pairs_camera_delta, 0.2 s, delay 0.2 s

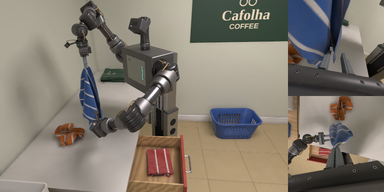R -354 -184 1215, 4 89 46, -36 -42 84, 2. L -277 160 1351, -10 -16 98, 99 -9 8, 30. Base. Camera 1723, -4 -89 -46

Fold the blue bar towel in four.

R: position x=+0 y=+0 z=+0 grip=-2 | L: position x=+0 y=+0 z=+0 rotation rx=-0.1 ry=+0.0 rz=+0.0 grip=-8 | base forward=+0 left=+0 turn_left=+0.0
